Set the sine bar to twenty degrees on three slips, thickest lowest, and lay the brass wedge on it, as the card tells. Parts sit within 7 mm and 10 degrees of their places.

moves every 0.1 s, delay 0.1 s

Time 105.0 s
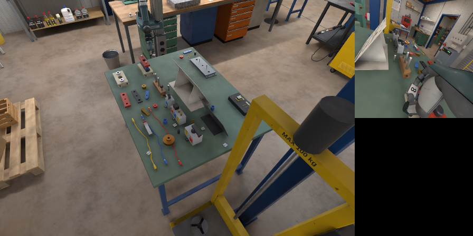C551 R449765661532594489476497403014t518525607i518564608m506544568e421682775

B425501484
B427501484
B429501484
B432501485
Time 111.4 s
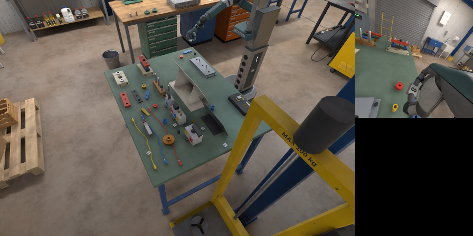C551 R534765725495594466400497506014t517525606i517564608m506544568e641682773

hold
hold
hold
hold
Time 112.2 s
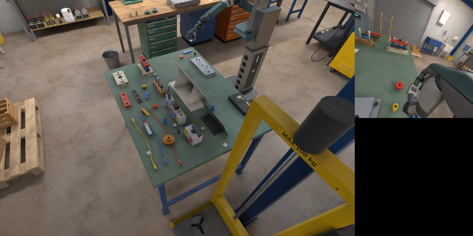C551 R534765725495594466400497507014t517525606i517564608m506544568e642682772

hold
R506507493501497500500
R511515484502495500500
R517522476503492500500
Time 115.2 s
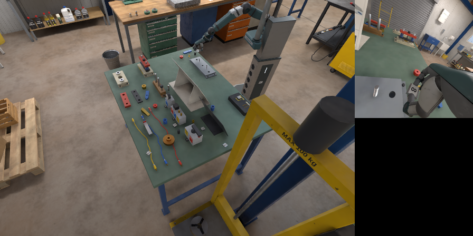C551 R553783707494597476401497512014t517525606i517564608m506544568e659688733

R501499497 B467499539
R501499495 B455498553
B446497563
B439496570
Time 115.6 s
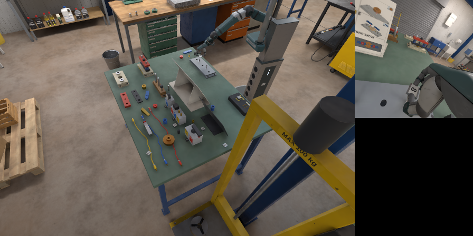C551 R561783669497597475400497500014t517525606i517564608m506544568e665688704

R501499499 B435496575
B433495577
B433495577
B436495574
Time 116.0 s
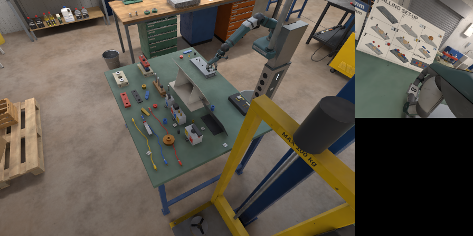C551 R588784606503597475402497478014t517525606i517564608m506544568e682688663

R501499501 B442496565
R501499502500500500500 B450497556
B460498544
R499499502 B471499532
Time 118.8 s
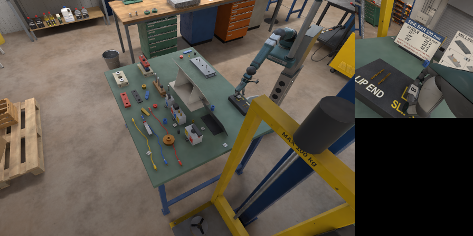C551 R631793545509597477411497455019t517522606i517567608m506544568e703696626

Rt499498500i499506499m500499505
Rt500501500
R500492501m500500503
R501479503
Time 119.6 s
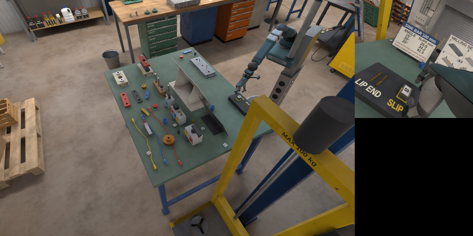C551 R632784551508597476410497457025t516519607i516575607m506544574e706686630

R515500554500506499500
R514502555500506499500
R512502556500507500500
R509502556500508500500
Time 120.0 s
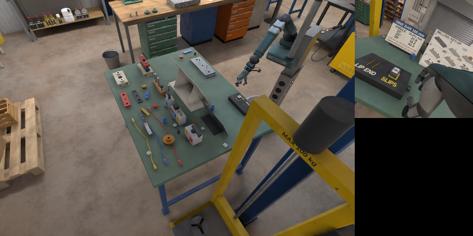C551 R638783572507596474406497465025t516519607i516575607m506544574e710673640

R506502557500509499500
R503501557500509499500
R501501558500510500500
R498501558500511500500
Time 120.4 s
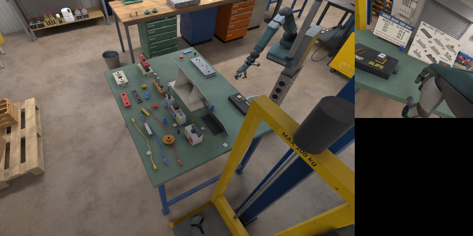C551 R641783598503596472403497478025t516519607i516575607m506544574e712663652

R495501558500512500500
R492501557500512500500
R490501557500512500500
R488500557500513500500
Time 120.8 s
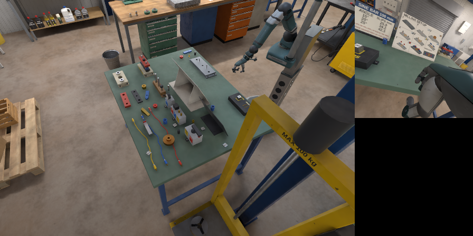C551 R640784619499596471400497492025t516519607i516575607m506544574e711661659

R489500558500513500500
R492500558500513500500
R496501559500513500500
R501501559500513500500
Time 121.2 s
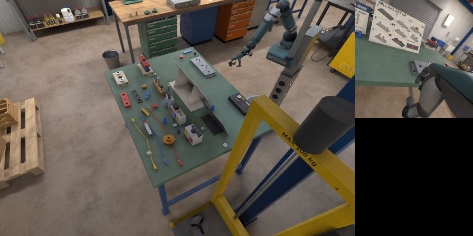C551 R636784642494595471401497511025t516519607i516575607m506544574e710659668

R507502558499513500500
R511504557499514500500
R516506556500513500500
R520508555500513500500
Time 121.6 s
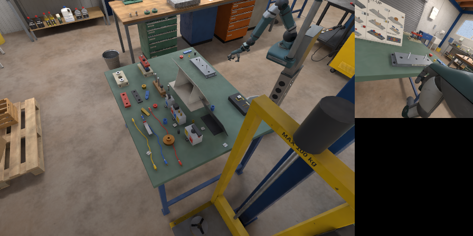C551 R638785668487595471405497532025t516519607i516575607m506544574e711657680

R524510552500513500500
R527511549500513501500
R526511542500512501500
R522510532500509500500
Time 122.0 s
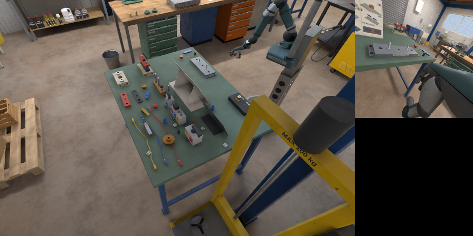C551 R647789686482595473412497547025t516519607i516575607m506544574e712657686

R515507521500506500500
hold
hold
hold
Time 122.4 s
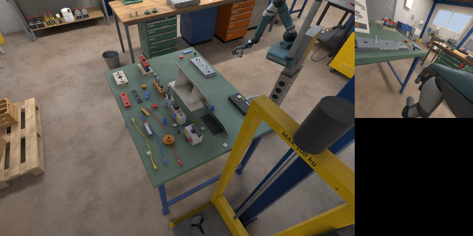C551 R653791695479594475417497556025t516519607i516575607m506544574e711658691

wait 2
B501500500
B505500500
R500500501 B511500500
B517500502
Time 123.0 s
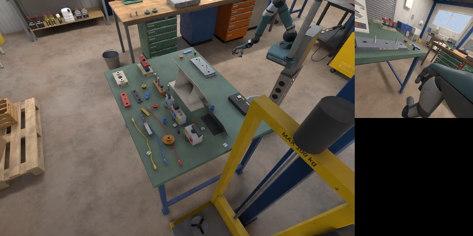C551 R653791696479595475417496556025t516519607i516575607m506544574e710658692

B522500504
R500500500 B528500506
B533501506
B539501507
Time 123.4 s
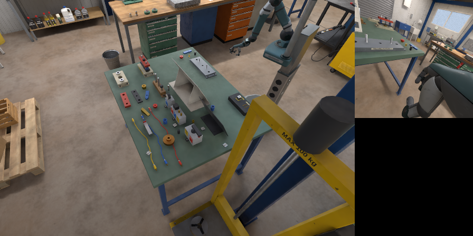C551 R647791704479595475418496557025t516519607i516575607m506544574e705658699

B543501506
B548501504
B553501504
B557502503
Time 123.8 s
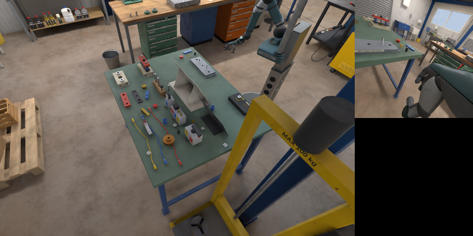C551 R635791717479595475418496557025t516519607i516575607m506544574e692658712

B561502502
B564502499
B567501497
B570501496
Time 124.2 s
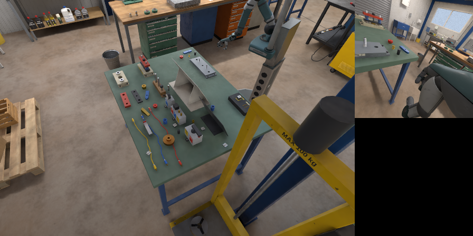C551 R615791737479595475418496557025t516519607i516575607m506544574e669658734

B573501496
B574501496
B575501495
B576501494
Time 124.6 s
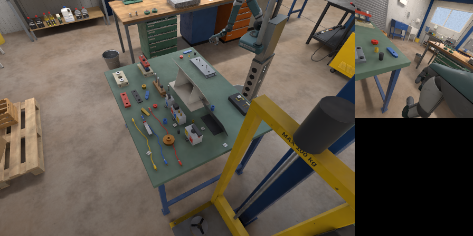C551 R596791756479595475418497557025t516519607i516575607m506544574e653658751

B577501494
B578500494
B577500494
B576500496
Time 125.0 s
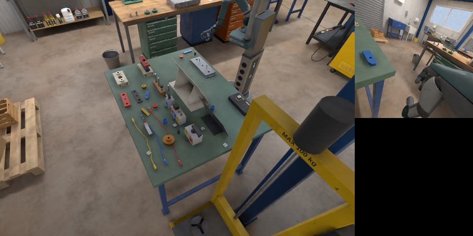C551 R571791784479595476419497558025t516519607i516575607m506544574e626658781

B575500497
B573500496
B571500496
B568500497
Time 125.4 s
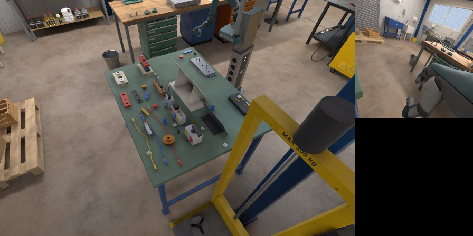C551 R552791805478595476419497559025t516519607i516575607m506544574e610658798

B565500497
B562500497
B559500497
B555500497
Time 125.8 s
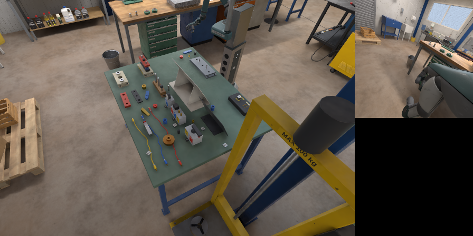C551 R532791828478595476420497560025t516519607i516575607m506544574e587658824

B550500498
B545500498
B540500498
B536500498
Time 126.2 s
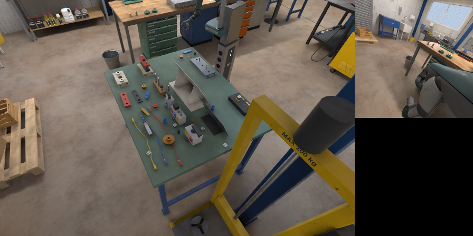C551 R519791843478595476420497560025t516519607i516575607m506544574e577658835

B530500499
B525500499
B519500499
B513500500
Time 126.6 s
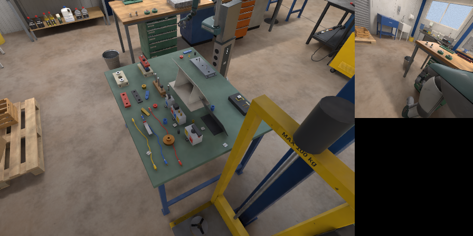C551 R511791853478595476420497560025t516519607i516575607m506544574e568658845

B507500501
B503500502
B505500506
B510500511
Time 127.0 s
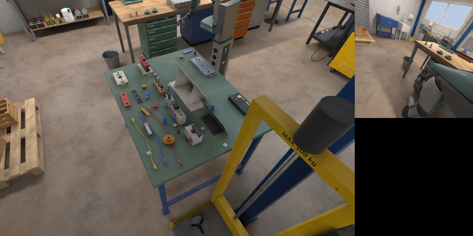C551 R508791856478595476420497561025t516519607i516575607m506544574e565658848

B517501517
B523501522
B529501526
B534501529
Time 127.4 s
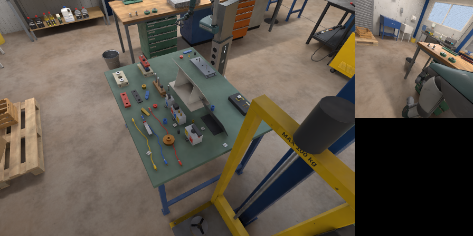C551 R501791855479595475417496556025t516519607i516575607m506544574e557658851

R499500500 B540501535
B545502541
B550502546
B554503550
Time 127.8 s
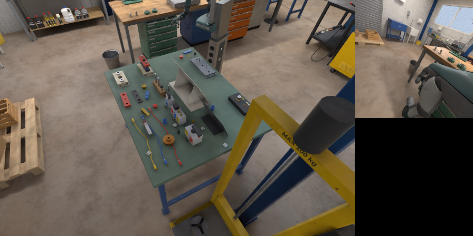C551 R489791854482595473412496548025t516519607i516575607m506544574e546658855

B558503553
B562504557
B565504560
R500501499 B568504563
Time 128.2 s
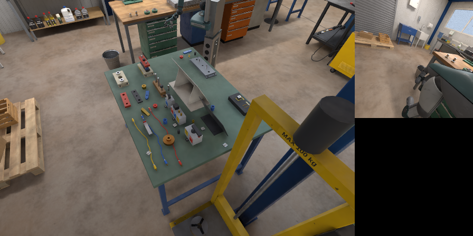C551 R468791849486595471406496534025t516519607i516575607m506544574e525658859

B571504565
B573505567
B574505569
B576505570
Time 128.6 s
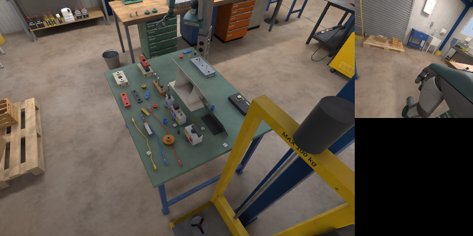C551 R442791836493594468401497512025t516519607i516575607m506544574e491658858

B576505570
B576506571
B576506571
B576505568
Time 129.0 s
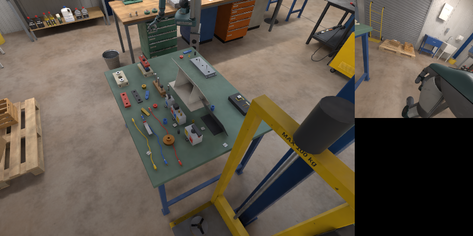C551 R420791819500595467400497491025t516519607i516575607m506544574e463658851

B574505566
B572505566
B570505565
B568505560
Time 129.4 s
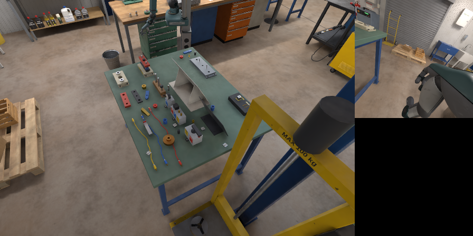C551 R402791799506595468404497471025t516519607i516575607m506544574e438658839

R499500500 B564504557
B560504552
B556503549
B552503545
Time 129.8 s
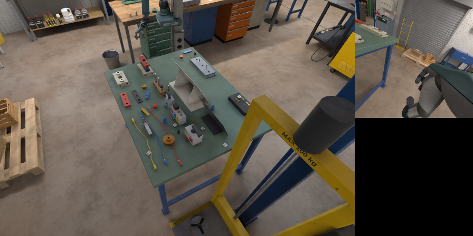C551 R391792781511595469410497457025t516519607i516575607m506544574e424658829

B548502540
B543502536
B537501530
B531501526
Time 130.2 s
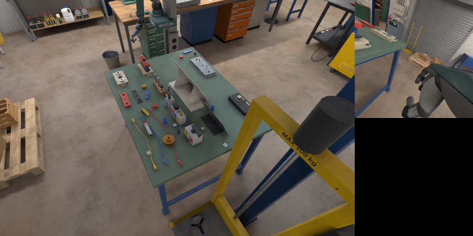C551 R384792764515595471417497445025t516519607i516575607m506544574e410658816

R500499501 B526501520
B521501516
B515500510
R500500501 B509500505
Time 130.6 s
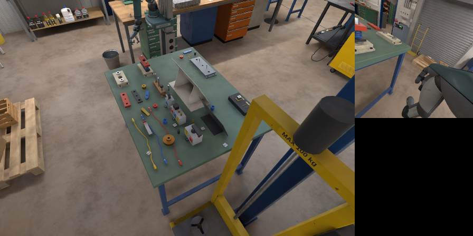C551 R381791755517595472421497439025t516519607i516575607m506544574e403658808

hold
B503500502
B508500503
B515500503
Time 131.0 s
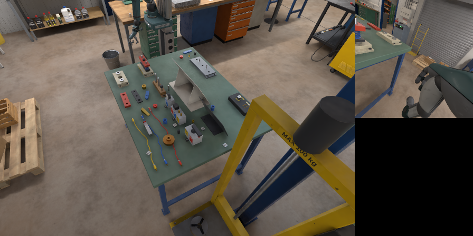C551 R379791754517595473421496438025t516519607i516575607m506544574e401658807

B520500501
B525500499
B531500499
B537500500
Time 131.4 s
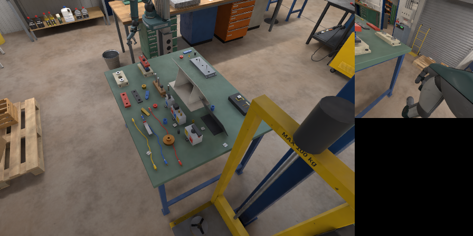C551 R372791748518595473422496437025t516519607i516575607m506544574e392658801

B541500500
B546500500
B550500500
B555500501
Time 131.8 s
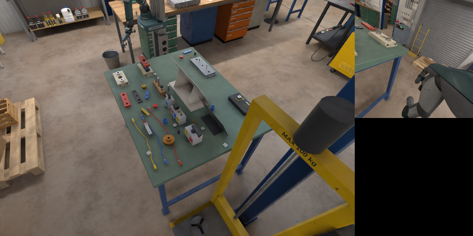C551 R358791739518595473423496437025t516519607i516575607m506544574e376658792

B559500502
B562500503
B565500503
B568500504
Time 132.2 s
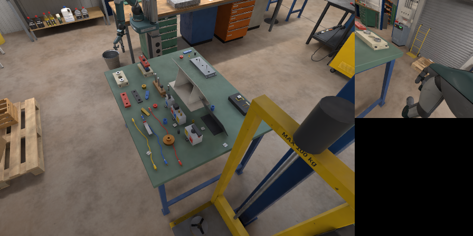C551 R337791727518595473423497436025t516519607i516575607m506544574e354658779

B571500504
B573500505
B575499505
B576500506
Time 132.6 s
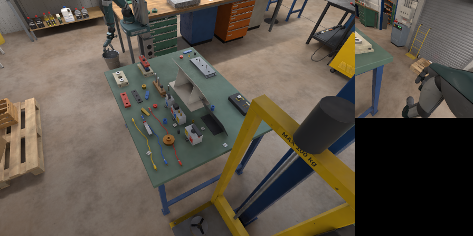C551 R315791713519595473424497435025t516519607i516575607m506544574e335658767

B577500507
B577500507
B577500506
B576500507
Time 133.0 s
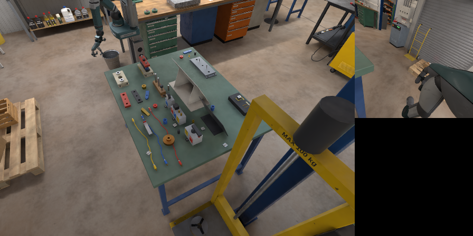C551 R289791696519595474425497434025t516519607i516575607m506544574e308658750

B576500507
B575500507
B574500507
B571500507
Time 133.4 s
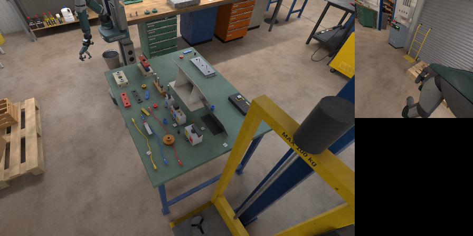C551 R261791676520595474427497432025t516519607i516575607m506544574e275658729

B569500506
B566500506
B563500506
B560500506
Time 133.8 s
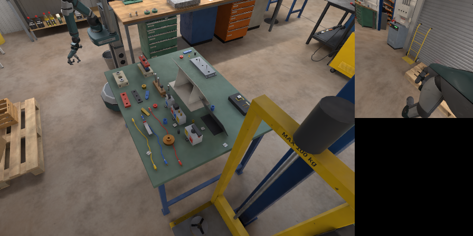C551 R241791662520595474428497431025t516519607i516575607m506544574e258658717

B556500505
B552500504
B547500504
B542500504
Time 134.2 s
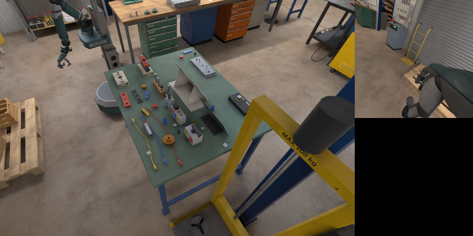C551 R223791648520595475429497430025t516519607i516575607m506544574e239658704

B537500504
B533500503
B528500502
B522500502
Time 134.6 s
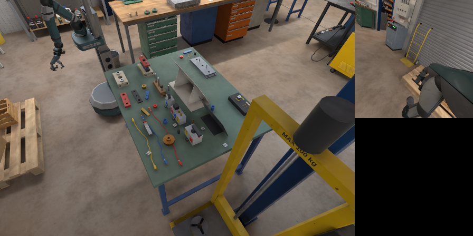C551 R210791639521595475429497429025t516519607i516575607m506544574e226658694

B516500502
B510500501
hold
B504500503
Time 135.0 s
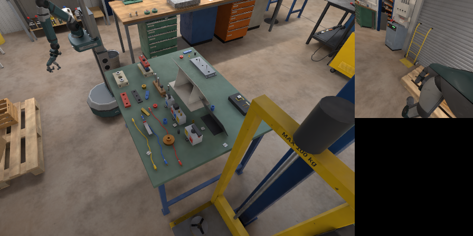C551 R205791634521595475430497429025t516519607i516575607m506544574e220658690

B508500509
B516500519
B524501528
R500500499 B532501537
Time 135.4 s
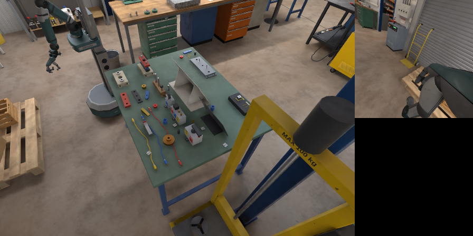C551 R205791631521595475431496427025t516519607i516575607m506544574e218658687

B538502543
B545502550
B551503557
R500501499 B556503564
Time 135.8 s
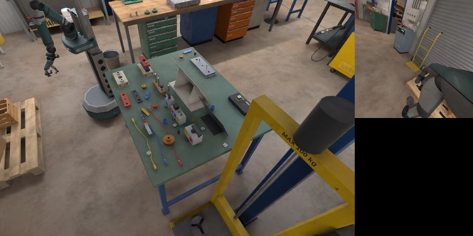C551 R208791614525595479443496418025t516519607i516575607m506544574e212658669

B560504569
R501500500 B565504574
B569505578
B571505581
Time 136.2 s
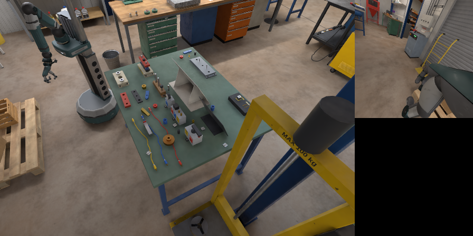C551 R216791592529595484461496408025t516519607i516575607m506544574e209658645

B573506583
B575506584
R501500500 B575506585
B574506584
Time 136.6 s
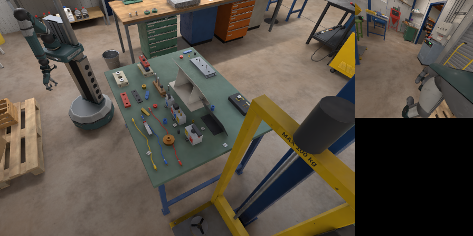C551 R231791567532595492485497401025t516519607i516575607m506544574e211658617

B573506583
B572506580
B569506577
B565505573
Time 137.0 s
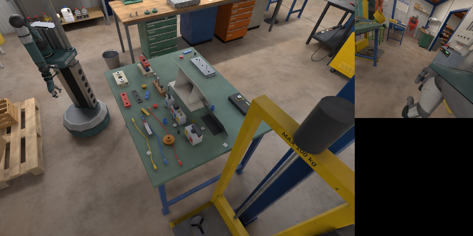C551 R249791549533595499506497400025t516519607i516575607m506544574e218658598

B561505568
B556504562
B551504556
R499500500 B545503549
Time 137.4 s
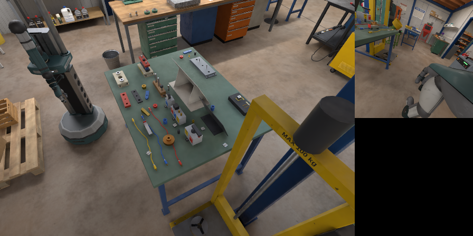C551 R272791535532595506529497404025t516519607i516575607m506544574e232658573

B539503543
B531502534
B524502524
B517501515
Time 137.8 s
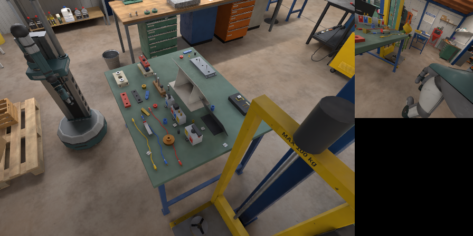C551 R285792530531595510540497408025t516519607i516575607m506544574e239658565

R499499500 B509501508
hold
hold
hold
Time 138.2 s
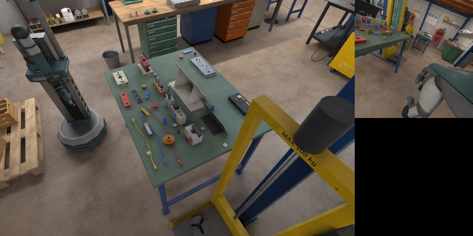C551 R288791528531595511542497409025t516519607i516575607m506544574e241658561

hold
hold
hold
hold
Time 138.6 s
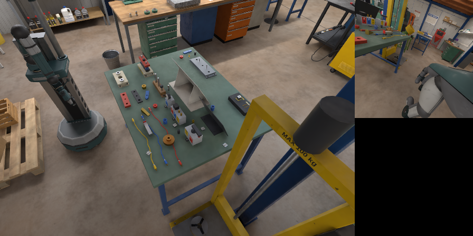C551 R288791528531595511542497409025t516519607i516575607m506544574e241658562

hold
hold
B501500502
B506500507
